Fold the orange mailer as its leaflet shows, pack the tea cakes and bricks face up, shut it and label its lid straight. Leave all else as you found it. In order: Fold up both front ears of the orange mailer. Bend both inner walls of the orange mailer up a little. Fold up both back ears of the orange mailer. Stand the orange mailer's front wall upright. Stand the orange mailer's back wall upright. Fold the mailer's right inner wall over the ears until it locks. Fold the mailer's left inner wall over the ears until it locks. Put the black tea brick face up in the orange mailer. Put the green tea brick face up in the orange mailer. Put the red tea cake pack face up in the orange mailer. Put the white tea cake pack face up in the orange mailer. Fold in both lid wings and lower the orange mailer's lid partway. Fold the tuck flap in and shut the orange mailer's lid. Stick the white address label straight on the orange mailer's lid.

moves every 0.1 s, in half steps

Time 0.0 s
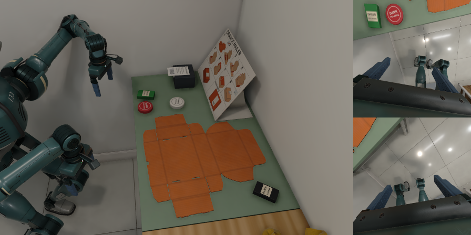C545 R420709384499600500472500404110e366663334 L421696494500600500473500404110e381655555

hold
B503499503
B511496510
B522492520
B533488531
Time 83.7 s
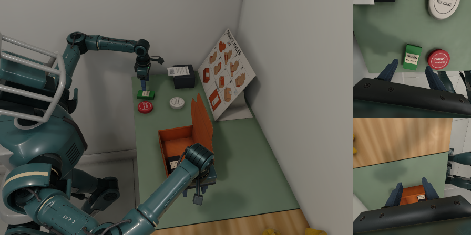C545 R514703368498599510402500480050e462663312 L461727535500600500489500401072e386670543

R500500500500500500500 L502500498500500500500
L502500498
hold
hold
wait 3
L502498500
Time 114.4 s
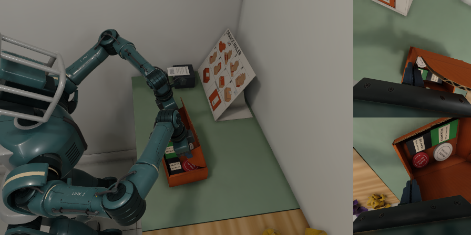C545 R512706408534594507488497599002e469653333 L501706458534594509531498405002e433649510

R483516496505496473500 L487518491505492475500
R477522497506496467500 L481524492506494469500
R480524498506498467500 L481528494506498469500
R480524498506498467500 L481530494508500469500
R480526498506498467500 L481530494508500469500
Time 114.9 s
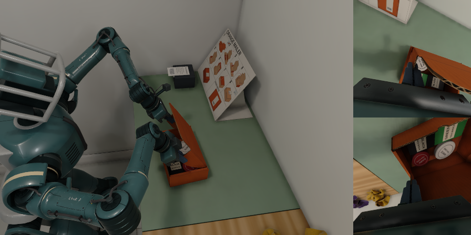C545 R507712406558580513486495599002e466653326 L496711456558580516534494406002e431648513

R482528498506498467500 L483532496510500469500e511504489
R486528498506498467500 L487534495510500469500e518508484
R488528499506498469500 L488536497510500469500e526516479
R488526501507498471500 L490534497509500471500
R490516501504498481500 L494524497506500483500
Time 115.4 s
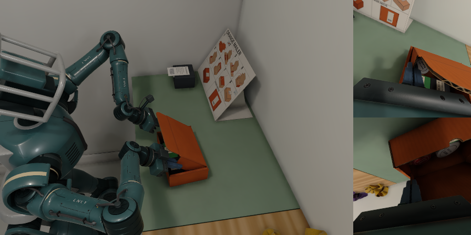C545 R504719405579558518484492598002e468660326 L492718455579558521531491405002e435652509

L500512498504500496500
hold
hold
R484484498496496500512e494482497
R467470494494494499500e487468493
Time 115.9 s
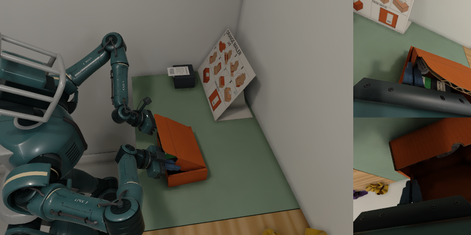C545 R501718405581556519482493598009e469660326 L492719455581556520530490405002e436652509

R457462493494492499500
R464470486496496502500
R485480476495500513500
R504492461495500523500
R516494448491500529500
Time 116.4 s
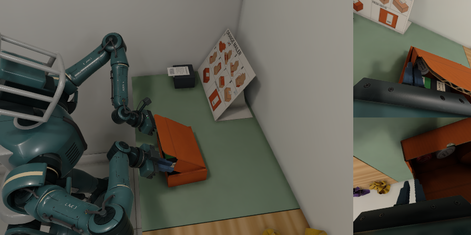C545 R496713398574565518481495598014e463655319 L492719455581555520530491405002e437652509

R517492442492500533500
R512492462504498534500
R506496485516498534500e471508459
R504498498520500532500
R504496498520500530500
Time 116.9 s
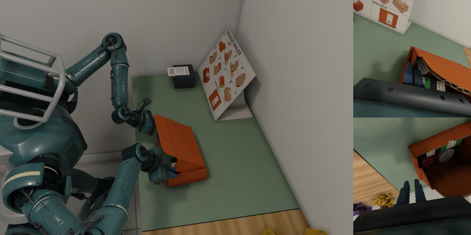C545 R498711391551582525483481597014e454656305 L492719455581555520530491405002e437652509

R504498498522498532500
R504496498522498532500
R502496500522498530500
R502496500522498530500
R502494500522498532500
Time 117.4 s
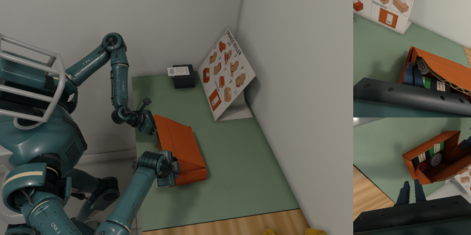C545 R499710391526586543490458590014e451662300 L492719455581555520530491405002e437652509

R502494500522498532500
R500494500522500530500
R500494502522500530500
R500494504524498529500
R500494504524496529516
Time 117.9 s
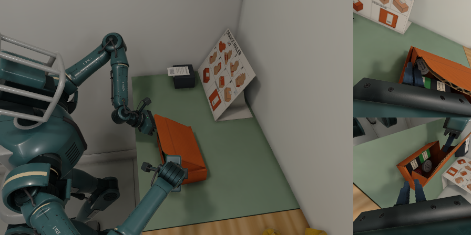C545 R499708391502579561503439579014e452667299 L492719455581555520530491405002e437652509

R498492502524498529500
R498490504525498527500
R498492504525498527500
R498492504525498527500
R497490506527498527500
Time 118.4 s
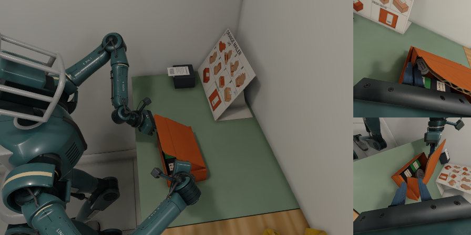C545 R498706392484564575518427566030e453673299 L492719455581555520530491405002e437652509

R497490506527498525500e504518502
R497492506527498525500
R497490508527498525500
R495490509527498527500
R495490509527498525500
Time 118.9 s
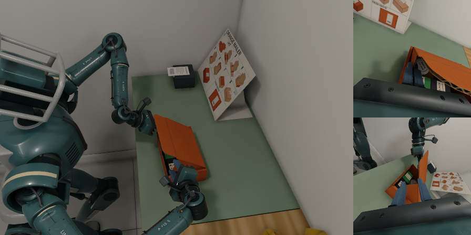C545 R497703394471538588535419546030e454679299 L492719455581555520530491405002e437652509

R497490508529498525500
R497490510529498525500
R495490511529498525500
R494490515529498525500
R494490521527498525500
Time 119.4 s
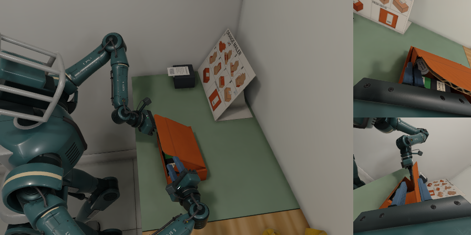C545 R496699398464503593555420523030e456687301 L492719455581555520530491405002e437652509

R492490531525498523500
R487494546516500514500
R486498554509500507500e516506520
R492500537e514498516
R498500514e505498505
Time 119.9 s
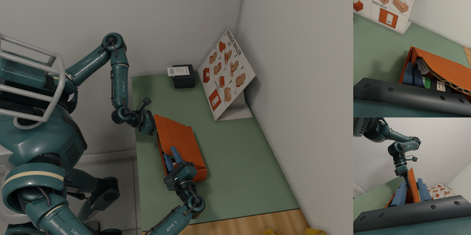C545 R493698408464489593562423516030e460691306 L492719455581555520530491405002e437652508

Re500500500
hold
R500500498500500500470
R496500498500502500500
R492500497500504500500
R492500499500504500500
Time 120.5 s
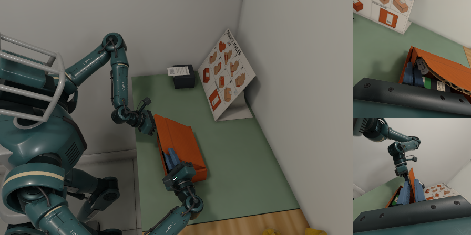C545 R492698407465490593563423515009e458691304 L492719455581555520530491405002e437652509

hold
hold
hold
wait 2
L484492500504504504512
L466478500506508503500
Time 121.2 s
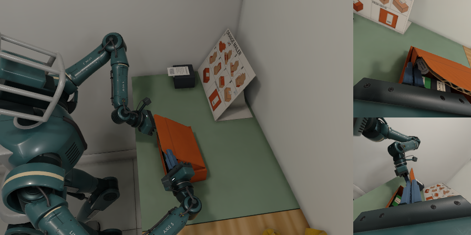C545 R492698407466489593563423514002e458691304 L491719455581556520529492405005e436652509

L459466495506506503500
L463468496
L476480515499500512500e466478522
L484492538495498523500e447486546
L488494554492498531500e433494562
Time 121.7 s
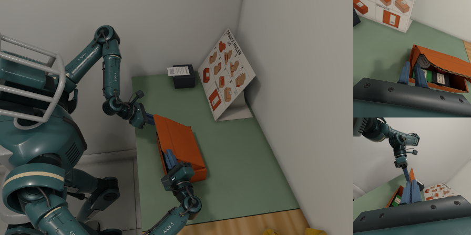C545 R492698407466489593563423514002e458692304 L483713457578560519527495404014e428647515

R500502500500500498500 L495488557492500535500
R498506498502500484500 L527476545488506534500
R496510498506500469500 L562464529483508530500
R496512498508500463500 L581456523481510526500
R496514498508500463500 L582458517483510526540
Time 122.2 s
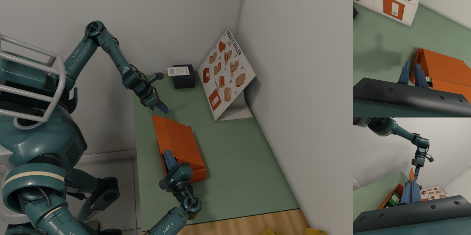C545 R491699407464492593548413511002e458693304 L492705469555583506525490404014e417648525

R496514498508502461500 L582470498483510526540
R496514498508502461500 L580484475483510526540e561504453
R498514498508502461500 L570502446486508522540e571506437
R498514498509500459500 L562514424488506516540e574512429
R498514498509500459500 L557524415489504513540e574520423
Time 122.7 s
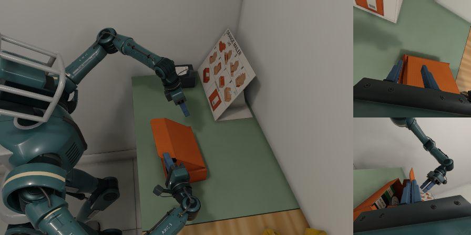C545 R489703407462497593515401503002e457695304 L512702459536593490520482404053e433650512

R498512500508500461500 L554524413489504513540e567524420
R500512500508502461500 L552524413489506513540e563530414
R500514500510502461500 L553524415489506513539e559534405
R500514500510500461500 L555528417491504513500
R502512500508500461500 L551534420491504513500
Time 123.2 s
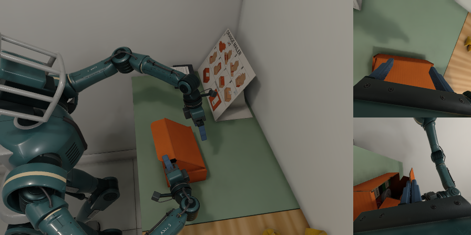C545 R489707407463503593480402495002e456696303 L526709437523595480519475405098e450659487

R502512500508500461500 L535558440493504509500
R502512500507500459500 L518582464495502505500
R504512500509500459500 L506596485
R504512502510500461500 L498594496e507542509
R504512502508500461500e498500498 L492568499e502522514
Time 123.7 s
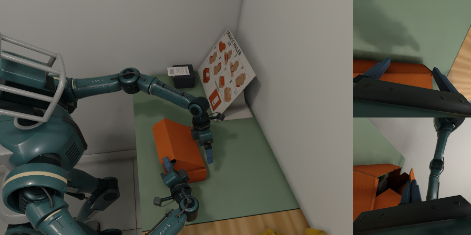C545 R490710407465508593448416488002e456699303 L530730427517595476518473405110e455673476

R504510502508500463500e498496496 L490536499
R502506500505500475500e498500498 L492512499
hold
hold
hold
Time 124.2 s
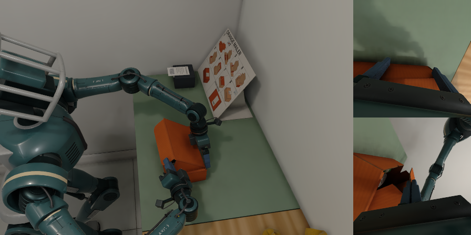C545 R491711407467510594434427485002e456699303 L529735427518595476518473406110e455674478

L496500498
R500502500498502498511 L489502495
R502502500490514497500
R506504499481526494509
R508504499477532493500 L496502496500500502500
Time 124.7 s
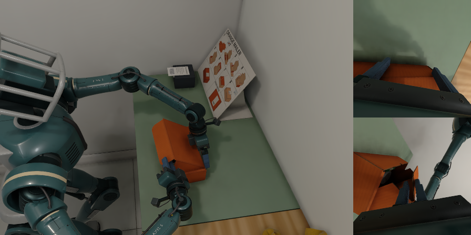C545 R491711407478520596431428499017e453696300 L528735426518595476518473406110e454673479

R508506499477532493500
R506504499477532491500
R504504498478532486500
R504502498478532486500
R504502498478532486507
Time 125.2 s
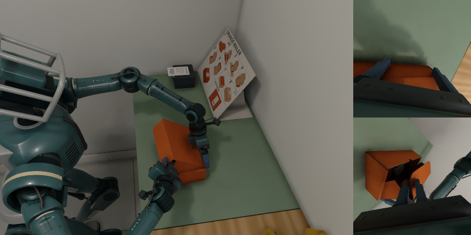C545 R492712406505538592429437530017e447686293 L528735426518595476519473406110e454673479

R504500498480530486500
R504500498482528484500e496440500
R502502498484526484500
R502502498488522485500
R502502498488520487512
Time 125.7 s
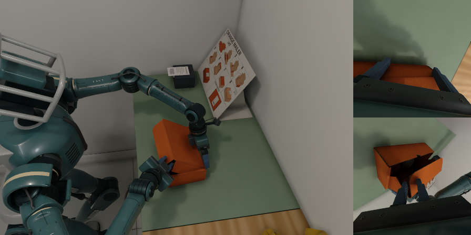C545 R492712406535548581432454557029e446674292 L528735426518595476519473406110e454674479

R504502496484524486500
R507502493482530482500
R509502491481530478500
R511502491479526476519
R513502490477522476500
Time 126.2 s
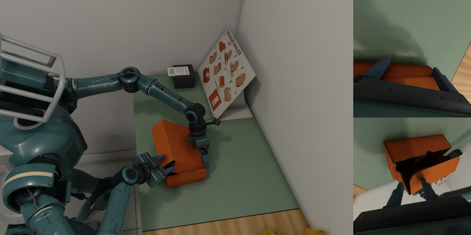C545 R493712404560551562441477577050e450675295 L528735426518595476519473406110e454674479

R511500491475518477500
R513500490471508477500
R519500488467500480500
R517502488476500487500
hold
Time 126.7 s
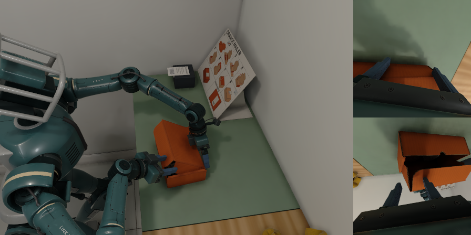C545 R495711402570552549441503581056e455673301 L528735426518595476519473406110e454674479

R507504495
hold
R506504497496500498500
R508502499487494493500
R510500501479486488500
R510500501472480487500
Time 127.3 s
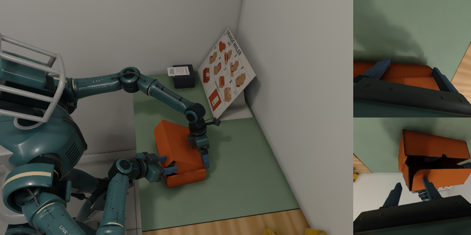C545 R495711402570552549437511577056e455672301 L528735426518595476519473406110e454674479

R510500501470478485500
R510500503470480483500
R511500505470480483500e507480511
R511498505472480481500e506478513
R511498505472480481500e505480511
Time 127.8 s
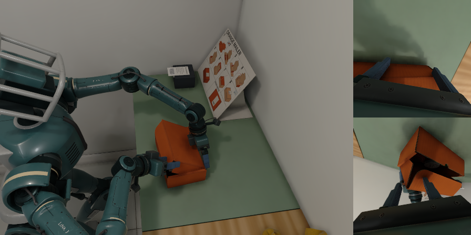C545 R496710404567555550427535559056e455667302 L528735426518595476519473406110e454673479

R511498505471482479500e508484513
R511498507471482479500e508480513
R511498507473480479500
R511500507472480481480
R511500507472480481500
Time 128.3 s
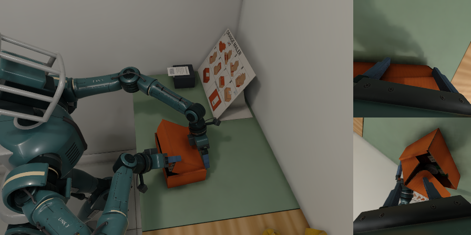C545 R497709406567554550427560534056e456662305 L528735426518595476519472406110e454673479

R507504507471480479500
R505506507473480479500
R501512510474482481500
R499522508480486486500e512494517
R495532505489492493500e512504513
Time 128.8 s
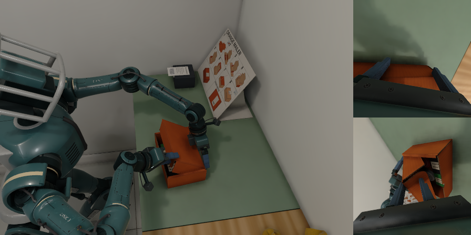C545 R497711408568554549436577504037e458659309 L528735426518595476519473406110e454673479

R494540499494496499500
R492544497496500504500
R492546497497500508500
R492546497497500508500
R498532496497502506500
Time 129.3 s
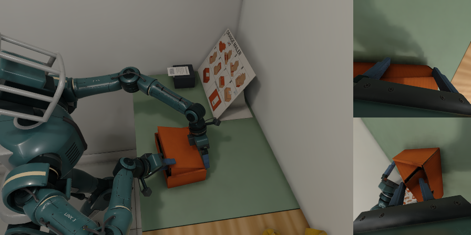C545 R494720407565558549434575500037e460663309 L528735426518595476519473406110e454673479

R502516498
hold
hold
R494504497485498506500
R485504492473496511504e501452526
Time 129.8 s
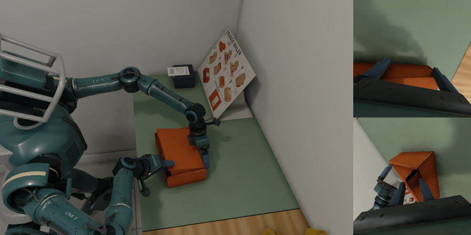C545 R492722407563564545431572494036e461662311 L528735426518595476519473406110e454673479

R485504492474498521500e497446527
R489504495483500528500e494454519 L498496498500502500460
R492506497488500534500 L502468500500500500460
R492508499490498535500 L506436501500500500460
R492518499492500533500 L510414503500500500460
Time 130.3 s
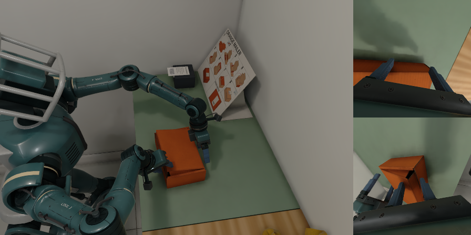C545 R490723406542583536415550485041e460651316 L528726426518595476519473406088e454671478

R492530499493500527500 L507412509500498498460
R494534499496500519500 L497440541495490493460e482460552
R496532500 L482476573488482487462e465468611
R498528500498500504500 L473494594484476486500e451480635
R500524500 L469496594484476484500e440486628
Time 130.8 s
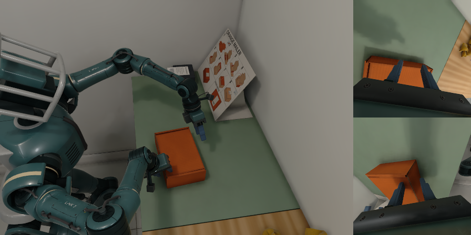C545 R489730405533588534410540483041e462653318 L525715442530591472528463412043e447662496

R500518500 L469494594484476484500
L471498594484476484500
L473498596484474484500
L472496590486476485500e428504577
L481496559491484491500
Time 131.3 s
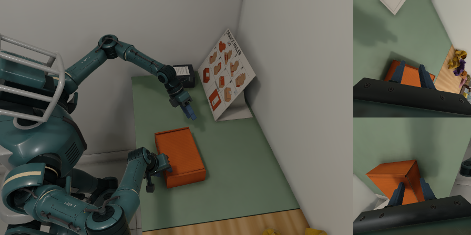C545 R489730405534588534410541484041e462654318 L517714466550581469540447425036e428662523

L495500523
hold
hold
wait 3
L504504500
hold
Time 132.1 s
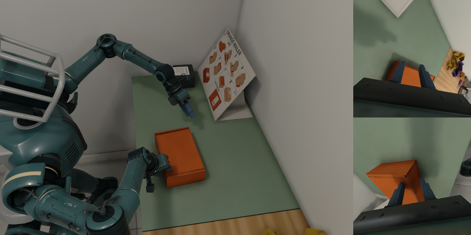C545 R489730405534588534410541484041e462654318 L516714467551580469540446426036e426662525

hold
hold
R500512500 L502498500
R500500500e505484505 L502486500e500484500
R500482500e505466505 L502468500e500464500
R500460500e502454504 L500454500e500452500
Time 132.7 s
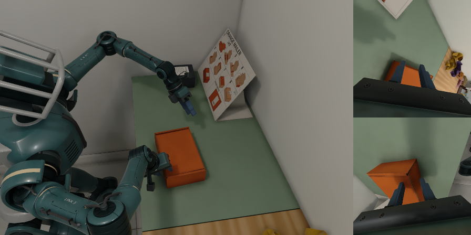C545 R489727405532589533410539483041e462650319 L517709467550580469540446426036e426659525

R500448500e498452498 L498448500e500452500
R502448500e498452498 L500450500e500454500
R502458500e500458500 L500460502e500456500
R500474500e502470502 L500476500e502468500
hold
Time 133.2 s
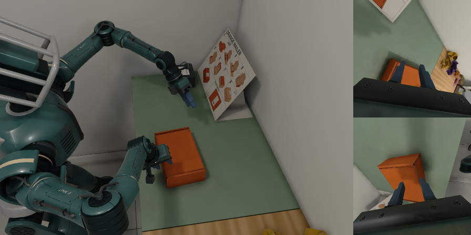C545 R489717405532589533409539483041e462639319 L517699467550581469540446426036e426647524

hold
hold
hold
hold
R509496507500514504496 L487508542493490493494
R520492514499528510500 L473516582488478485500
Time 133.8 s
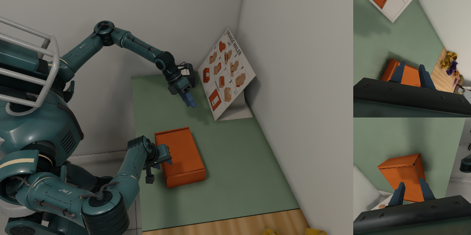C545 R490717406532589532408538487037e463638320 L516700469553579469541444428035e424648527

R520490520499534512500 L466520605484474482500
R522490518499536512500 L466518603484474482500e408530555
R522490514499536512500 L465518599484474484500e411530545
R520490516501534512500 L467516598484474484500e412532536
R520490518501534512500 L466520603484472482500
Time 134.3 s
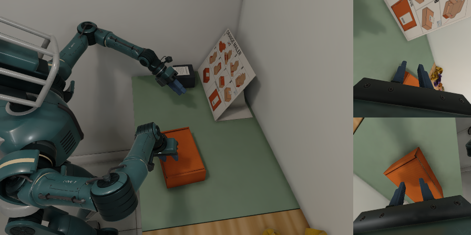C545 R495714410531593522405527517037e466636329 L507704496571565473546428448030e400657541

R520490518499534512500 L466520603486472482500
R522490518499534512500 L464518603486474484500
R520490516499534512500 L464518603484474484500
R520490516499534512500e506492538 L465518601484474482500
R520490518499534510500 L465518601486474482500
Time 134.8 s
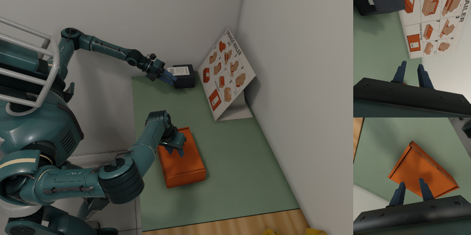C545 R501712415525596512413517546037e469635339 L497709523586548485543415471030e378666544

R520490518499534510500 L464518603486474484500
R520490518501534512500 L464518605484474484500
R520490516501536512500 L464518603484474482500
R520492516499534512500 L464518603486472482500
R518490518499534512500 L462518605486474484500
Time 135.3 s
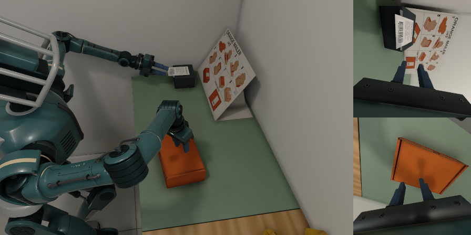C545 R506709419518598505430509571037e471636349 L487714550595533501533406492030e366669543

R518490518499534512500 L463516601486476484500
R518490518499534512500 L477510561491484489500
R520490518499534512500 L490504521
R520490518501534510500
R518490518501534510500
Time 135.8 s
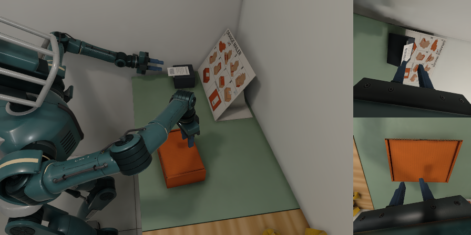C545 R511706424507600501456503590037e472638359 L482717564596525511525403502030e363670543

R518490518499534512500 L502498500
R518490518499532512500
R511494511501520506500
R504498504500508502500 L500500500
hold
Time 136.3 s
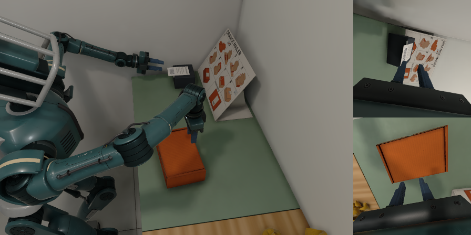C545 R515704428500600500476500597037e472641366 L482716564596526511526403502030e364670543

hold
hold
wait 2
R502500500 L498500500
hold
hold
